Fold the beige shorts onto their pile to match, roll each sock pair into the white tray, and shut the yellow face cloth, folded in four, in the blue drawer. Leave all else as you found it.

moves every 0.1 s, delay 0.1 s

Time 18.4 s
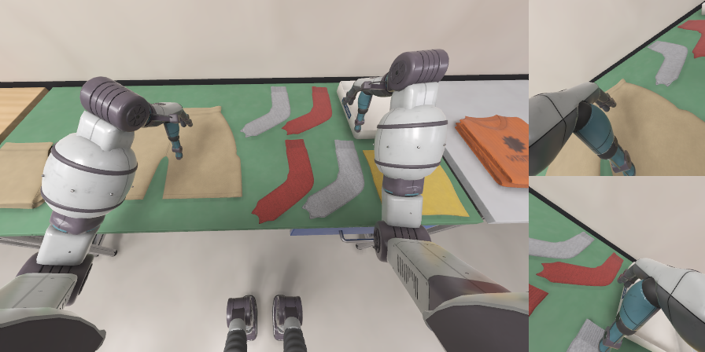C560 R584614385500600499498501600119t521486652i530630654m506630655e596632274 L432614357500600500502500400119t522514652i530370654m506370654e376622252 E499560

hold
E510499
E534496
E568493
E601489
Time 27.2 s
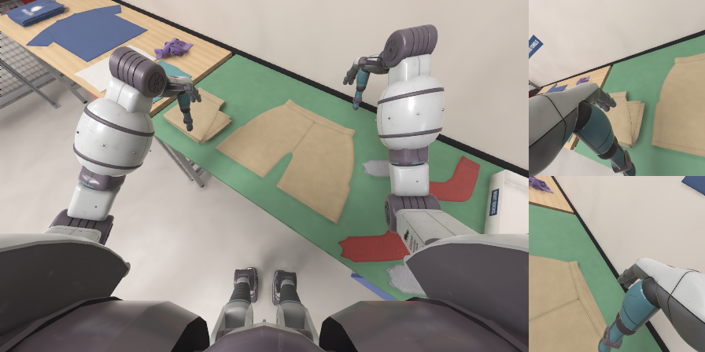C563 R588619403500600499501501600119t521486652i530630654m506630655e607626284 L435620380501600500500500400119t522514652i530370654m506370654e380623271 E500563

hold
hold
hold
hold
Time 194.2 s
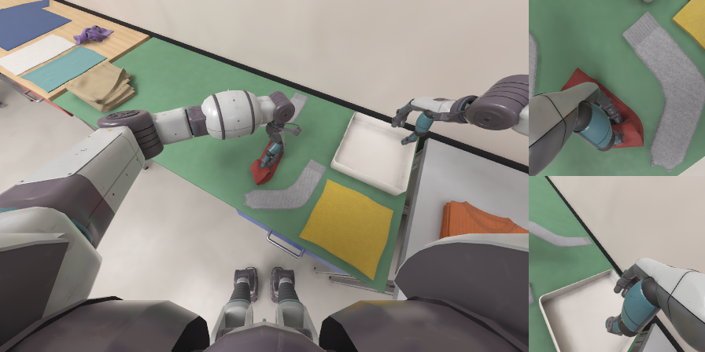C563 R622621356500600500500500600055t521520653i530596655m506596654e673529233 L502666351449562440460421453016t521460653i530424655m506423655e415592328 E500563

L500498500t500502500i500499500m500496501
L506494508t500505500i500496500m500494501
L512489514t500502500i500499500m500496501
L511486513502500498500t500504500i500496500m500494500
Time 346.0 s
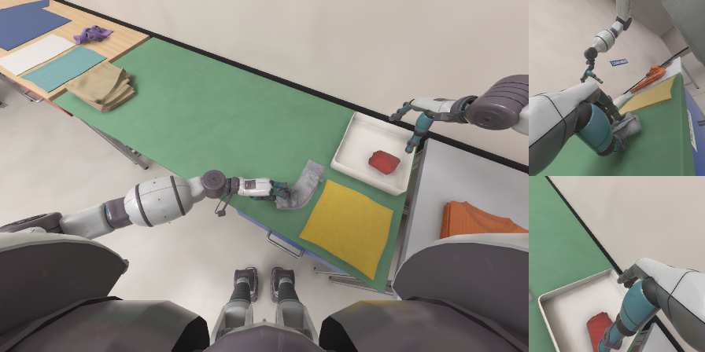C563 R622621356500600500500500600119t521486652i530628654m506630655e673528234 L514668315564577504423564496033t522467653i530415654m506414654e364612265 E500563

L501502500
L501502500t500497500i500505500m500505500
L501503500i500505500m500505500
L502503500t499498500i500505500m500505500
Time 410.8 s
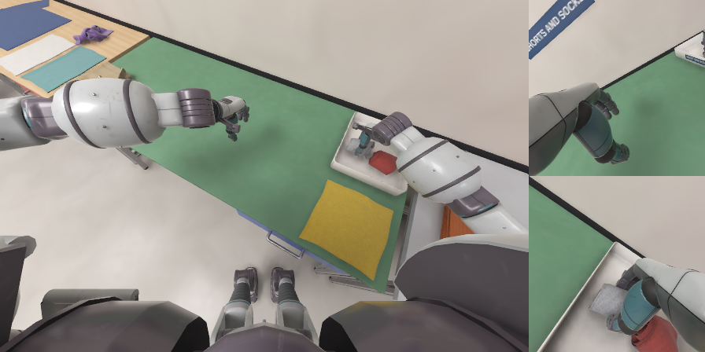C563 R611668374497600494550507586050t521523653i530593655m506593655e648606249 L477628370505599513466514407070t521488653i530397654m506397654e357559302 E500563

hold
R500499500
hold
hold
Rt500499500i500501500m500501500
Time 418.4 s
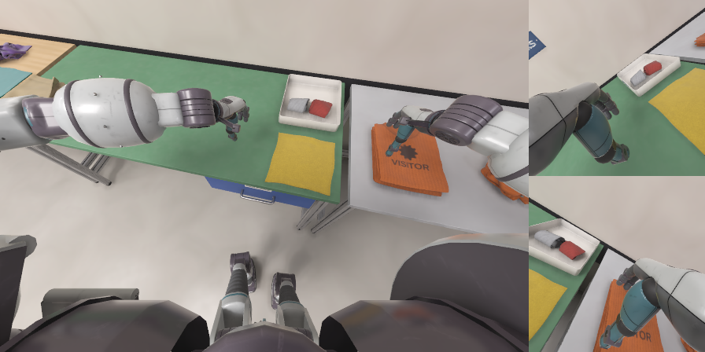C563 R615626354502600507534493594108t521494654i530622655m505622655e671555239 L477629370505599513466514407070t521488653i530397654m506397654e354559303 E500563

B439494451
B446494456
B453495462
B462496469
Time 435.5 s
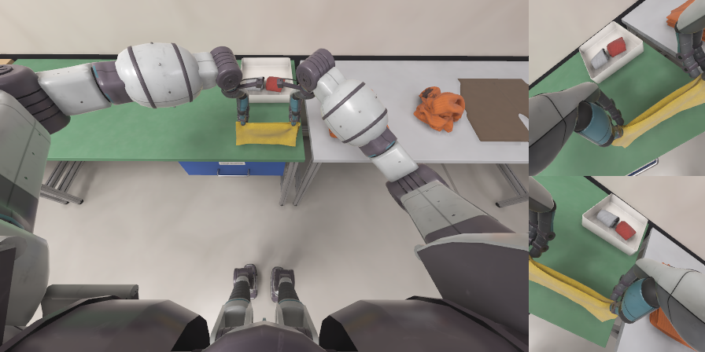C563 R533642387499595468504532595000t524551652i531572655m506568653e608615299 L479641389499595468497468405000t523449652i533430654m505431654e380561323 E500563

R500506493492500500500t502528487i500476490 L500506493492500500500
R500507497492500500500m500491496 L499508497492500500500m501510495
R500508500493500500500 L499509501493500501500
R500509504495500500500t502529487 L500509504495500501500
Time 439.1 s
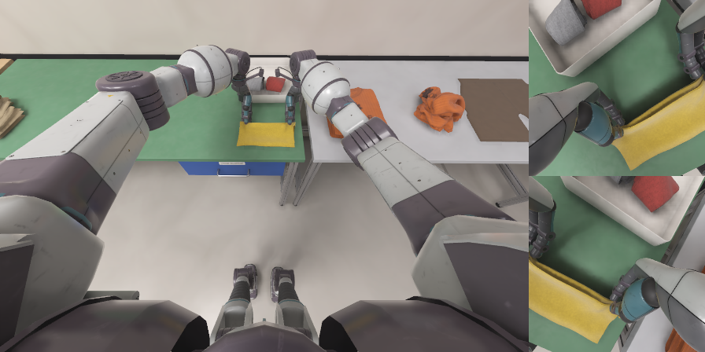C563 R533666412497569427502573569000t524550652i532570655m506566653e573599327 L479665414498569428498428431000t523450653i534431654m505433653e427574339 E500563

R501505507499500500500 L499505507
R500504506499500500500 L500504506499500501500
hold
R500501501500500499500
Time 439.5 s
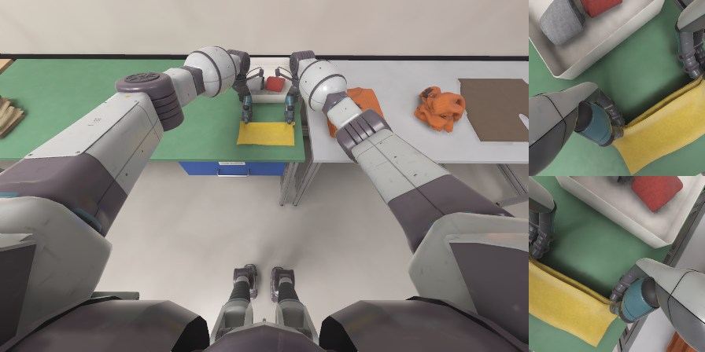C563 R533668415497567426502574567000t524550652i532570655m506566653e568595330 L479668416498567426498426433000t523450653i534432654m505433653e435575340 E500563

hold
R500500500
hold
hold
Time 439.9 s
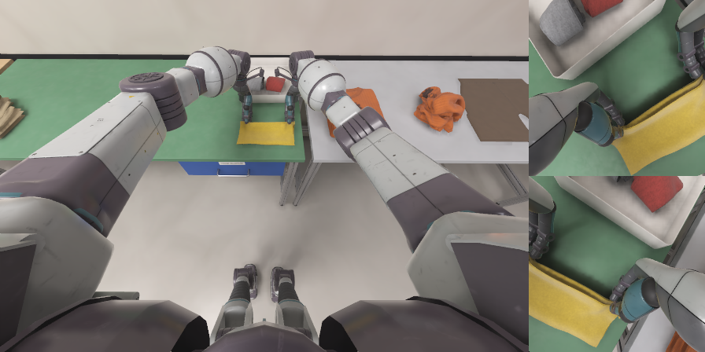C563 R533668415497567426503574567000t524550652i532570655m506566653e567595331 L479668417498567426498426433000t523450653i534432654m505433653e436575340 E500563

R500497499 L500498500
R500493497501500500500 L500493498501501500500
R500490496502500500500 L499489496502501500500
R501488495503500500500 L499488495503500500500
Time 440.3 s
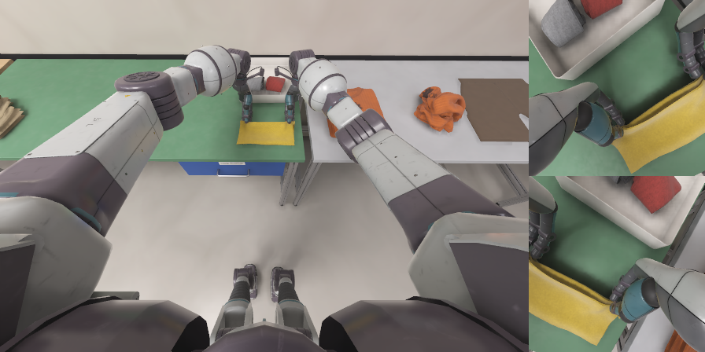C563 R533667414497568427503573568000t524550652i532570655m506566653e569596329 L479666416497568427497427432000t523450653i534432654m505433653e434575340 E500563

R500486494503500500500 L500487493503499500500
R501486493503500500500e518506493 L500486492503500500500
R501487492503500500500e519506492 L500486492503500499500
R501486492503500500500 L499486491503500499500
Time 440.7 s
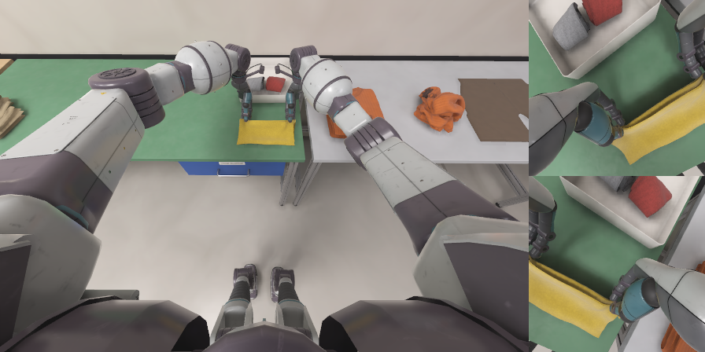C563 R533662412498572430503570572000t524550652i532570655m506566653e576599326 L479661414497572430498430428000t523450653i534432654m505433653e424572339 E500563

R500486490503500500500 L499486489503500500500e474490496
R500485488503500500500 L499485488504500500500e475489496
R500485487504500500500 L500485488504500500500e476490495
R501486487504500500500 L499487487504500499500e477493494
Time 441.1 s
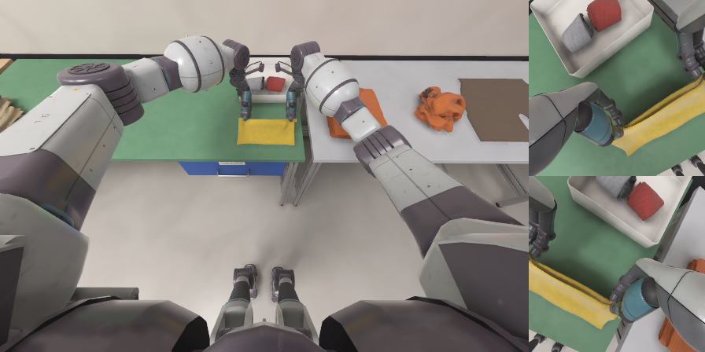C563 R533656408498575434503566575000t524550652i532570655m506566653e583603322 L479655410497576435497435424000t523450653i534431654m505432653e413568337 E500563

R501490486503500500500 L500490486503500499500e478494494
R501490487503500500500 L500490486503500500500
R500492487503500500500 L499492486503500500500
R500493487503500501500 L499493486503500500500
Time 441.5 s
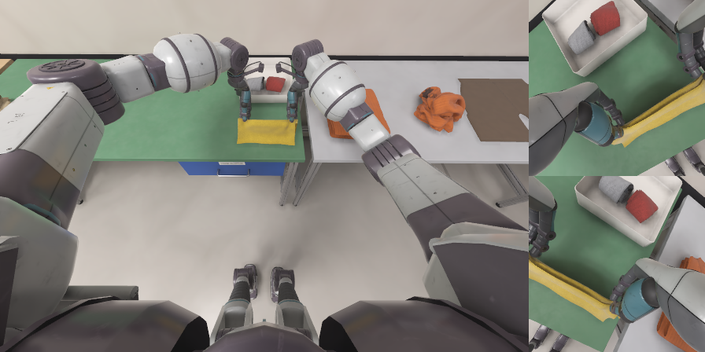C563 R533651402498579439503561579000t524550652i532570655m506566653e590606317 L479650404497579439497439421000t523450653i534431654m505432653e403565335 E500563

R500494487503500500500 L500494486503500499500
R501496486503500500500 L500496486503500500500
R500496487502500500500 L500498487502500500500
R501498489501500500500 L499498489502500500500
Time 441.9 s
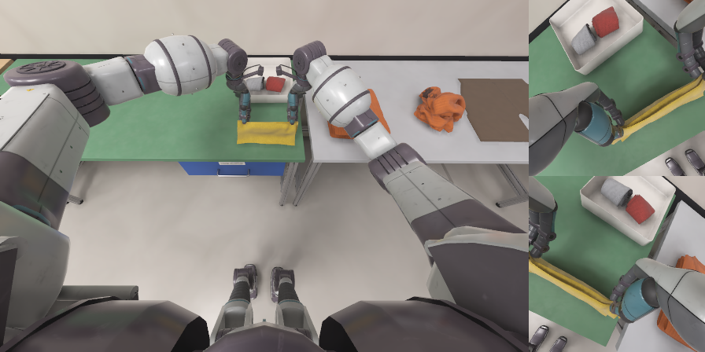C563 R533649397498582443503557582000t524550652i532570655m506566653e595609312 L479648399498582443497443418000t523450652i534431654m505432653e396564332 E500563

R500499493501500500500 L499499492
hold
hold
hold
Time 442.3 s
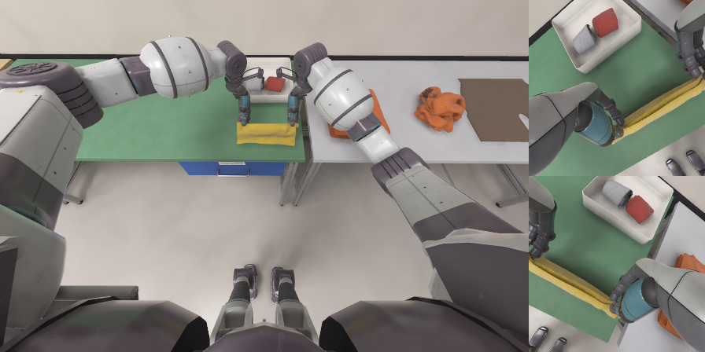C563 R533649394498583444503556583000t524550652i532571655m506566653e597611310 L479648396498583445497445417000t523450652i534431654m505432653e393564330 E500563

hold
L500500500
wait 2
R500502501499500500500 L500502501499500500500
R500505502498500500500 L500505502498500500500
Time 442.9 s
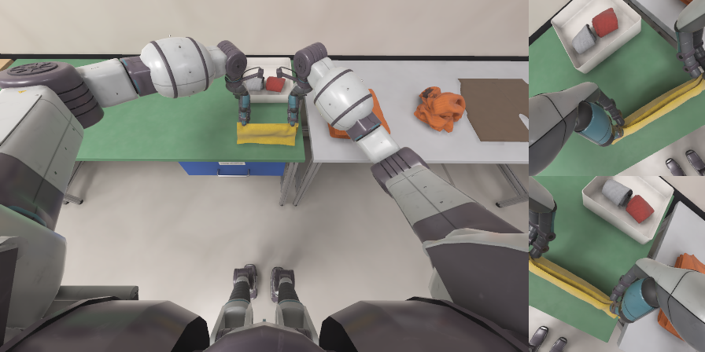C563 R533649394498583444503556583000t524550652i532571655m506566653e597611310 L479648396498583444497444417000t523450652i534431654m505432653e393564330 E500563

R501508503496500500500 L500508503496500500500
R501508504496500500500 L500508504496500500500
R500508505496500500500 L500508505496500500500
R500508505496500500500 L499508505496500501500
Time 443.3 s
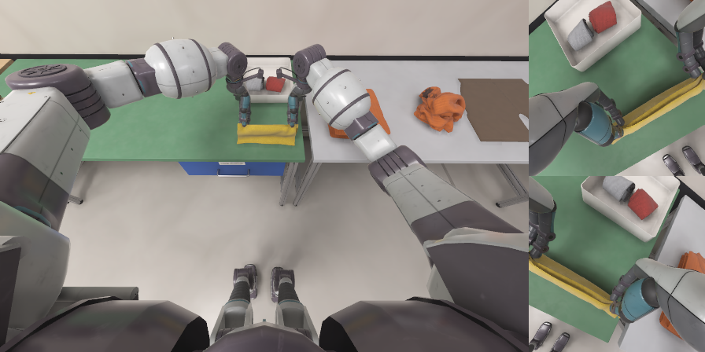C563 R533651395498580440503560580000t524550652i532570655m506566653e595610311 L479651397498580440497440420000t523450653i534431654m505432653e396565331 E500563

R500509505495500500500 L499508505495500501500
R501508506495500500500 L500508506495500500500
R501508507496500500500 L500508507495500500500
R500507506496500500500 L500508506496500501500
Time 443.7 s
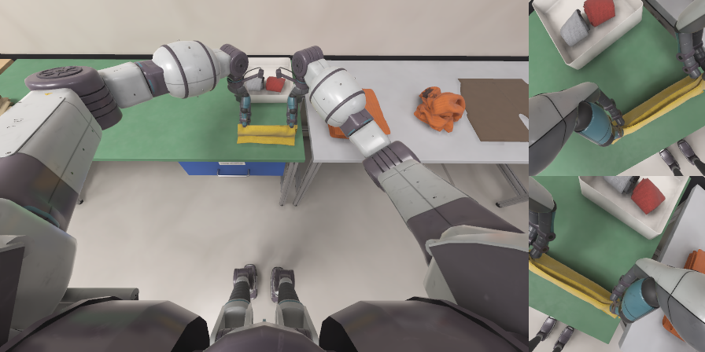C563 R533655397497576435503565576000t524550652i532570655m506566653e590609315 L479654399498576435497435424000t523450653i534431654m505432653e401568333 E500563

R500506505497500500500 L500506505497500501500
R500504504498500500500 L499504504498500500500
R500502503499500500500 L500502502
L500501501499500500500
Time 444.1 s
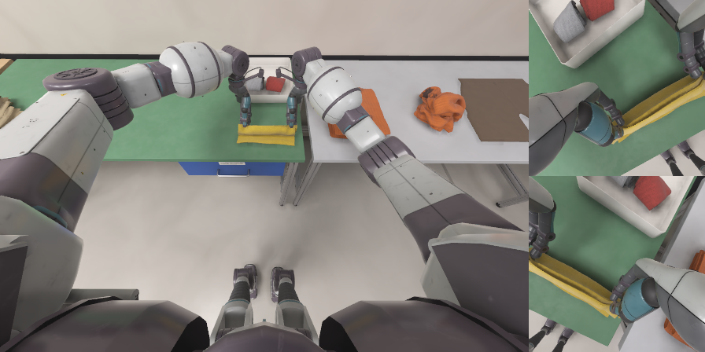C563 R533657399497572431503569572000t524550652i532570655m506566653e587607317 L479656401498573431497431428000t523450653i534431654m505433653e406569335 E500563

hold
hold
R501500500
hold
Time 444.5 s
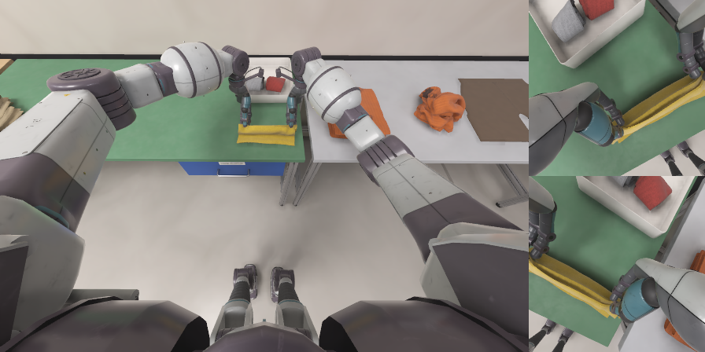C563 R533657399497572431503569572000t524550652i532570655m506566653e587607317 L479656401498572431497431428000t523450653i534431654m505433653e407570335 E500563

R500501502 L499501502
R500503506499500500500 L499503506e507497503
R500505510 L500505509499500500500
R501506512499500500500 L500506512
R501508512499499500500 L500509513499500501500
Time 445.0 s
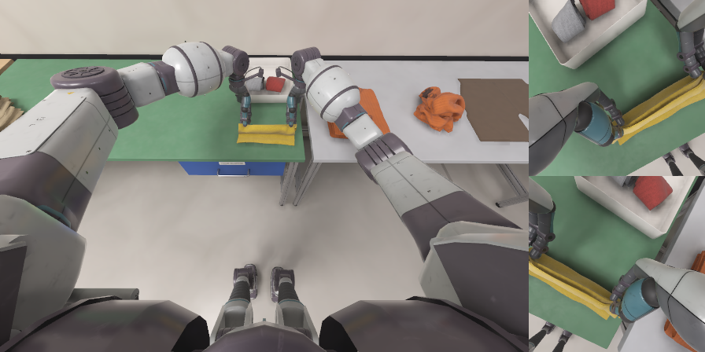C563 R533658402497572430503570571000t524550652i532570655m506566653e585606319 L479657404498572430497430428000t523450653i534432654m505433653e410569336 E500563

R501509513498500500500 L500509514499500501500
R500507515 L501507515499501500500
R500509515499500500500 L500509514498500500500
R500511514 L500510513
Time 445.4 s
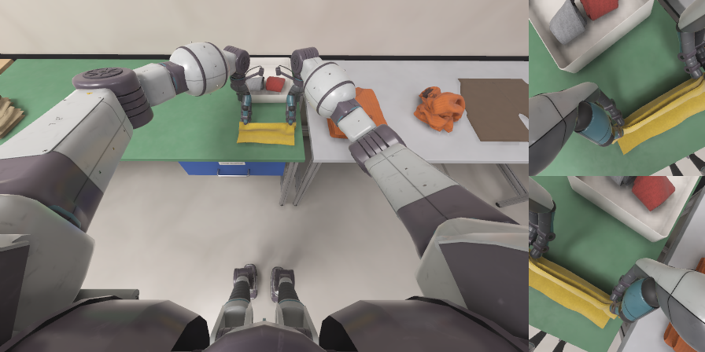C563 R533661407497570428503572569000t524550652i532570655m506566653e579602323 L479661409498570429497429430000t523450653i534432654m505433653e418571338 E500563

R500510514499500499500 L500510514499500501500
R501509513499500499500 L500510513499501501500
R500509512499499500500 L500510511
R501509510 L499509510499500500500
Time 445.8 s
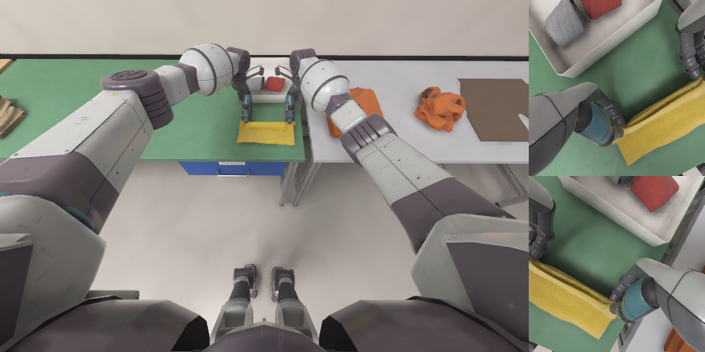C563 R533666413497568426503574568000t524550652i532570655m506566653e571597329 L479665415498568427498427432000t523450653i534432654m505433653e430574340 E500563

R500507508500500500500 L500507509
R501504505t501526489i497480492m501493497 L500505505t502473488i496517493m502508497
R500501501t499512495i497490496m500500499 L500501501t500488495i496507497m501501499
R500498499t498496500i498501499m500507501 L499498499t499504500i497497500m501494501
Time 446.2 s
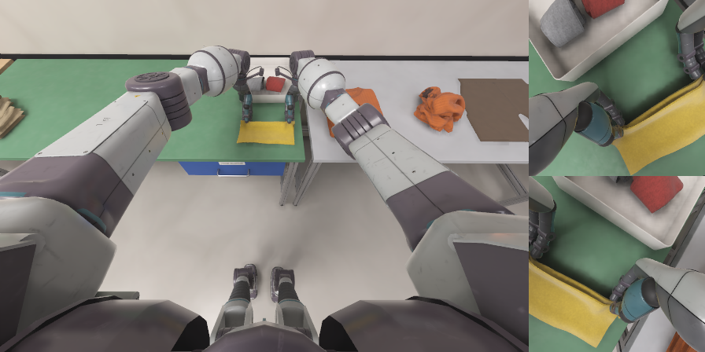C563 R533669416497567425502575567000t524550652i531570655m506566653e565593332 L479668418498567426498426433000t523450653i533432654m505433653e440575340 E500563

R500498498t498494501i500502500m500505501 L499497498t499506501i498497501m500496501
R501498498t498494501i500502500m500504501 L499498498t500506501i498497501m500496501
R500498498t498495501i500502500 L500498498t500505501i499497501
R499498498t499495500i500504500m500504500 L501498498t500504500i500496500m500497500
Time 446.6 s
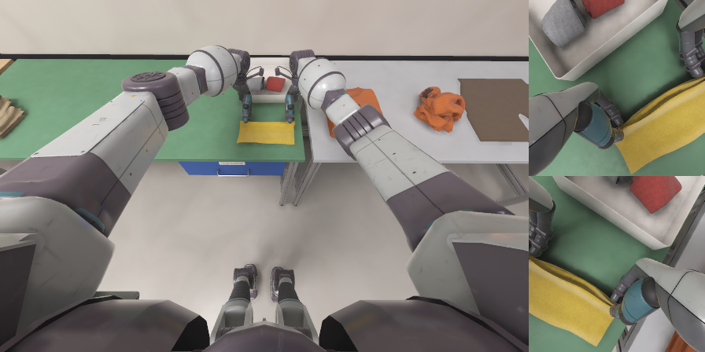C563 R534668416497567426502574567007t522544653i530572655m506572654e567594331 L479667418498567426498426433008t521456653i530428655m506428655e438575340 E500563

R500498498t500498500i500503500m500502500 L500497499i500497500
R500498498t500498500i500503500m500503500 L500498499m500498500
R500498498 L500498498m500499500
R500498498t500497500i500503500m500504500 L500498498t500503500i500498500m500497500
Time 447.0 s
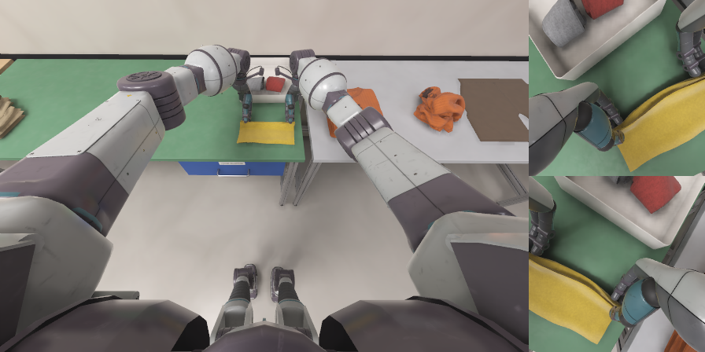C563 R534667415497567426502574567015t521540653i530576654m506575654e568595330 L479666417498567426498426433015t521460653i530424655m506425655e436574340 E500563

R500499498 L500498498i500497500
R500496504t501497500i500503500m500503500 L501496504m500497500
R501493513m500501500 L500493514m500499500
R500489517501500500500t500497500i500503500m500503500 L501489516501500500500t500502500i500498500m500498500
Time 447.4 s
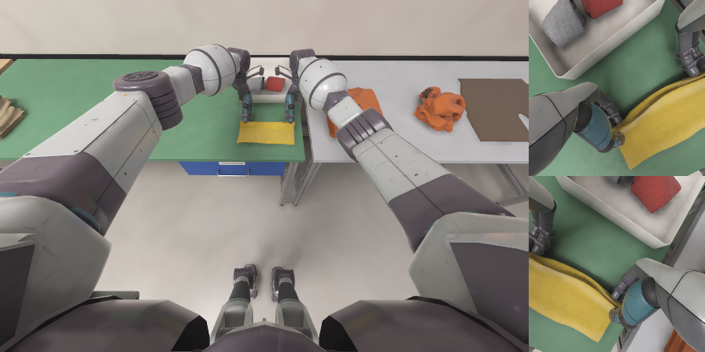C563 R534666415497567426502574567021t521537653i530579654m506579654e569595330 L479665417498567426498426433020t521462653i530422655m506422655e435574340 E500563

R500488511504500499500t500494500i500506500m500506500 L501489510503500500500t500506500i500494500m500495500
R500489504507500499500t500491500i500508500m500509500 L499489504507501500500t500509500i500491500m500491500
R501486500510500500500t500489500i500510500m500510500 L498486501510500500500t500511500i500490500m500489500e456489499
R499484499511500500500t500491500i500508500m500508500 L500484499511500500500t500510500i500491500m500491500e454486497
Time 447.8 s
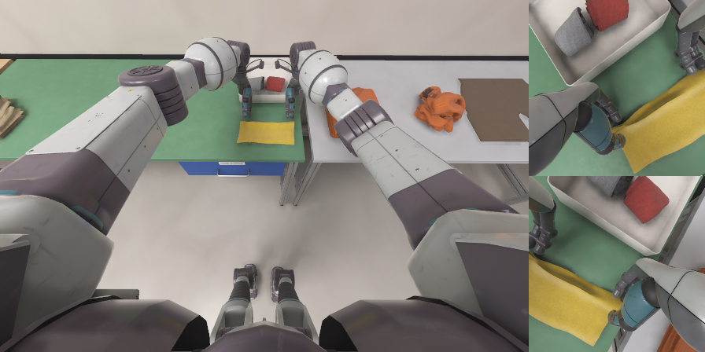C563 R534662420497571429503571571034t521531653i530585654m506585654e568592331 L479661421497571429497429430031t521468653i530416655m506416655e435572341 E500563

R500486498511500500500t500495500e529514486 L500486498511500499500e458488495
R500489498511500500500 L501489497511500499500
R501488499511500500500 L500487499511499499500m500499500
R500490498510500500500 L500489499510499499500
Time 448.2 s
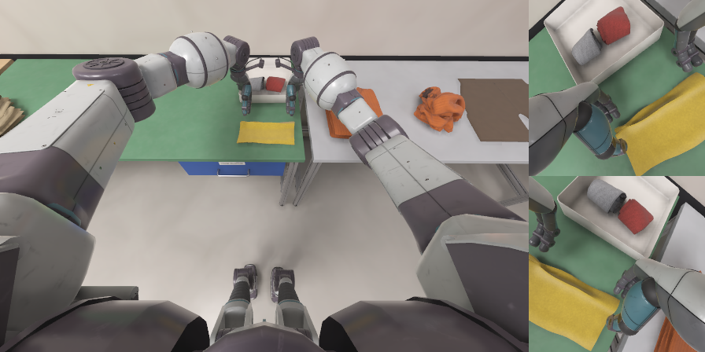C563 R534656420498581442503558581049t521523653i530593654m506593654e580598326 L479656422497581442497442419050t521477653i530407655m506407655e418566339 E500563

R500493498509500500500 L499493498509500499500
R500494498508500500500 L500494498508500499500
R499494499507500500500 L500494499507500499500
R500498499504500500500 L500497499505500499500
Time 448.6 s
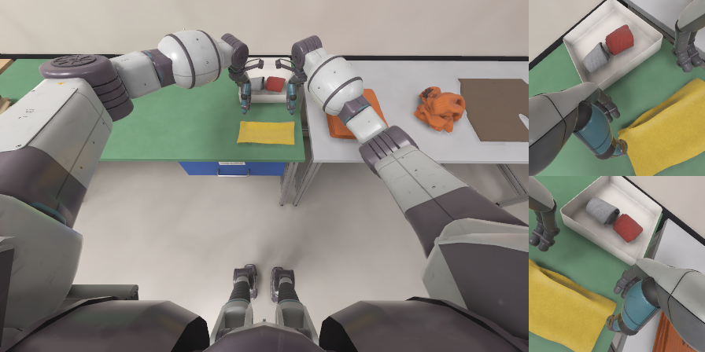C563 R534653420499589454503546589050t521523653i530593654m506593654e587602321 L479652422498589454497454411051t521478653i530407655m506407655e408564337 E500563

hold
hold
L501500501500500500500
R500500500
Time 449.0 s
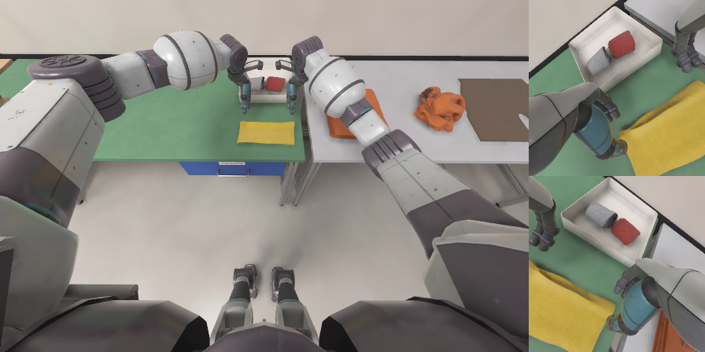C563 R534652420499591458503542591050t521523653i530593654m506593654e589604319 L479651422499591458497458409051t521478653i530407655m506407655e405564336 E500563

hold
R500499500501500500500t500498500i500501500m500501500 L499499499
R500497499502498500500t500497500i500503500m500503500 L498497495503500500500
R500495499502496500500m500502500 L497494491505500500500
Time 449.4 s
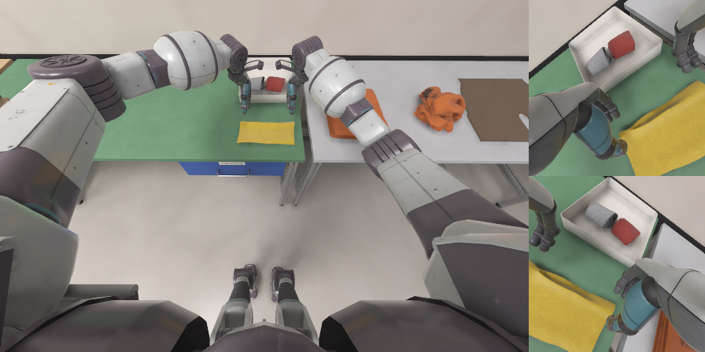C563 R534652420499591458503542591050t521523653i530593654m506594654e589604319 L479651422499591458497458409051t521478653i530407655m506407655e405563336 E500563

R499493498503494501500 L495492488507500500500
R498492498503494501500 L495491486507499500500
R499493497503494500500 L495492484508499500500e476492489
R499492498504493500500 L496492484508500499500e476492489
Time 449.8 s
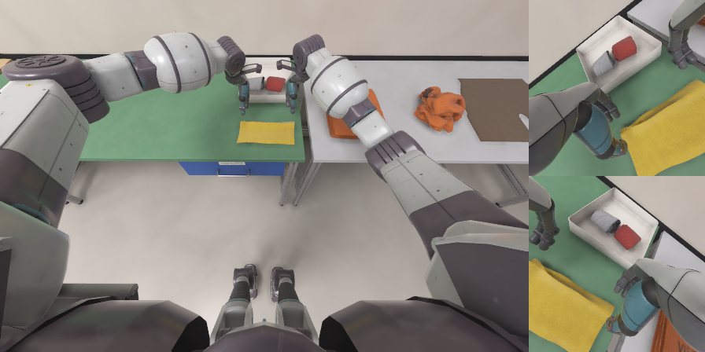C563 R533650419501592462496538592055t521520653i530596654m506596654e592604318 L477648418499594467497467406051t521478653i530407655m506407655e396562332 E500563

R499492498505492501500 L495492483509500499500
R498494497504492501500 L494495481509499500500
R498493497504492501500 L494494480509499500500
R498491497505491501500 L494492480510500500500
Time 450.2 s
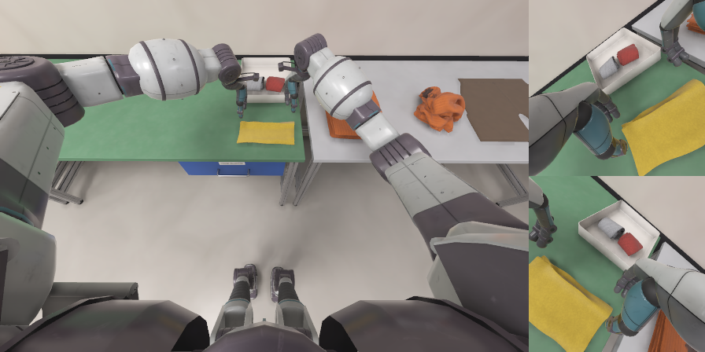C563 R533647419504595468486533593055t521520653i530596654m506596654e595604316 L475646411499598480498480402051t521478653i530407655m506407655e386560327 E500563

R498494496505491501500 L493495478511500500500
R497495496505491501500 L493496476511500500500
R497495496504490501500 L493497476511499499500e478503482
R497497496503489502500 L493498475511499499500e479504482
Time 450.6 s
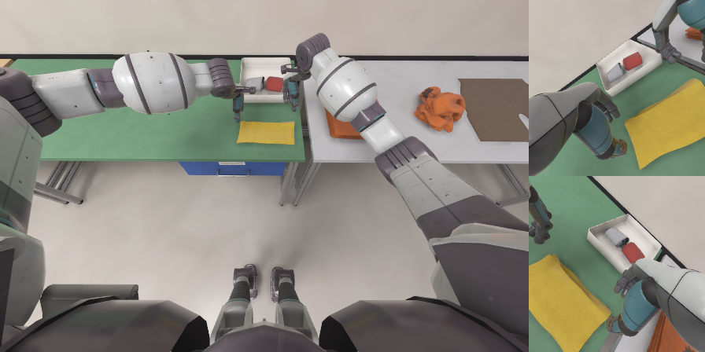C563 R532644418507597476473525593055t521520653i530596654m506596654e598605314 L473643403499600496498496400051t521478653i530407655m506407655e375561320 E500563

R496498496502488502500 L493501474511500500500e480507481
R496498495502488502500 L493501473511500500500e482510480
R495496495503488503500 L492501472511500500500e482510479
R495498494503488503500 L491504469511500500500e483511478
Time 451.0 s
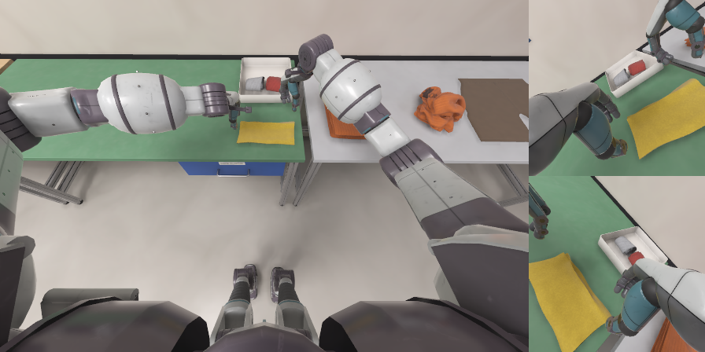C563 R530642416509598481457521588055t521520653i530596654m506596654e601605312 L470642393500599512499512401051t521478653i530407655m506407655e367563311 E500563

R493499493502487502500 L491507467511500500500e484513477
R492497494502487502500 L491507467511500500500e485513476
R492498494502487503500 L491509467511500500500e486515476
R493500493502487503500 L491510467511500500500e487516477
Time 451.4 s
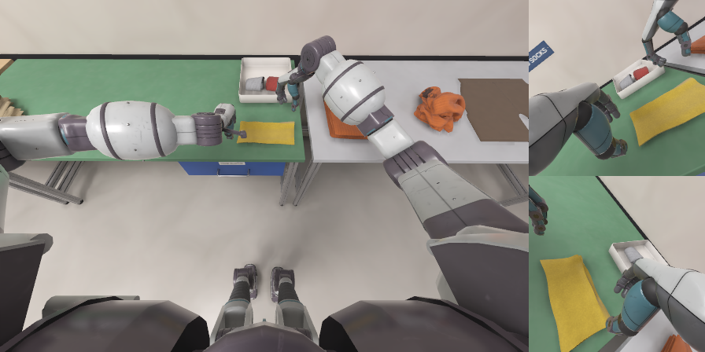C563 R528641414508599487441516579055t521520653i530596654m506596654e603605311 L466643380501596528499528404051t521478653i530407655m506407655e360568302 E500563

R493500493503487502500 L491511466511500500500e489516477
R492498494503488502500 L491511467511500501500e490516477
R492498494502488503500 L492513468511500501500e493516478
R492500493502487503500 L492515469511500500500e495517480
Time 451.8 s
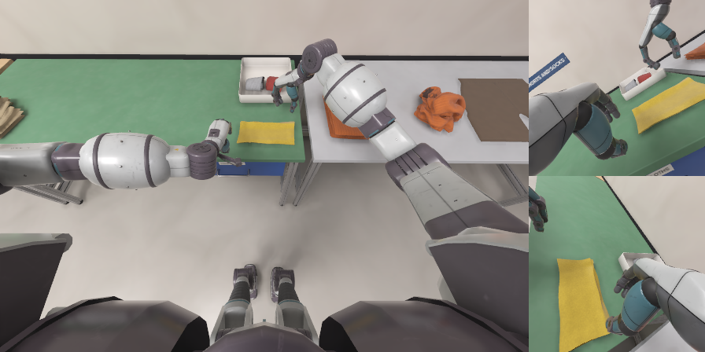C563 R524641411507599492427510568055t521520653i530596654m506596654e605606310 L462646367501590544499544410051t521478653i530407655m506407655e354574292 E500563

R492500494502487502500 L492515472511499500500e496517481
R492501494502488502500 L493516473511500500500t501497500i500502500m500502500e498518483
R492500495502488502500 L494516475511500501500t501496499i500503499e500518485
R493502495501489502500 L495519476510500501500t501490499i500507499m500503499e502519487
